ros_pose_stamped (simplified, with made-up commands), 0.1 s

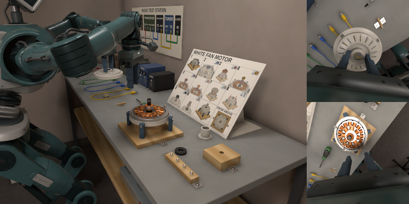R 360 -325 199, 0 -1 -100, -70 -71 0, 40. L 400 107 159, 0 2 -100, -76 -65 -1, 44. Base. Camera 54 -1068 436, 43 83 -36, 89 -46 0
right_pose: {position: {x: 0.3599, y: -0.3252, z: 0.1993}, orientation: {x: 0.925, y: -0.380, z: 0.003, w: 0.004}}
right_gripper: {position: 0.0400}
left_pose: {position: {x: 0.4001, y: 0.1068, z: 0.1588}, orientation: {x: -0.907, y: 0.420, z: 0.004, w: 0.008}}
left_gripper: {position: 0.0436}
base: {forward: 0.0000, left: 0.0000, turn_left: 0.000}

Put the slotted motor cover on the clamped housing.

right_pose: {position: {x: 0.3598, y: -0.3259, z: 0.1990}, orientation: {x: 0.925, y: -0.380, z: 0.003, w: 0.003}}
left_pose: {position: {x: 0.4000, y: 0.1058, z: 0.1594}, orientation: {x: -0.907, y: 0.420, z: 0.004, w: 0.009}}
left_gripper: {position: 0.0336}
base: {forward: 0.0000, left: -0.0186, turn_left: 0.000}
